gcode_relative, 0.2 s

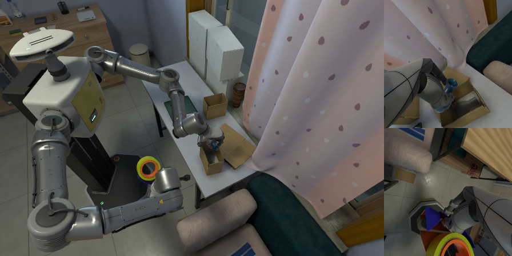R 474 -318 1002, -37 68 -63, -15 -72 -68, 0, tips 17 42 133, 25 56 135, 6 57 135, -11 55 131. L 730 -82 978, 0 0 -100, -94 -34 0, 4, tips 16 -36 133, 17 -64 134, 7 -48 68, -11 -47 60. Base. Camera 656 -672 1881, -5 61 -79, 100 7 0

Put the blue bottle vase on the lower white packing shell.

T1 M100 (thumb) 0.0 -1.0 0.0
T1 M100 (index) 0.0 -0.9 -0.1
T2 G91 G1 X-0.1 Y-0.6 Z-7.3 A2.8 B1.5 C0.0 S0.0
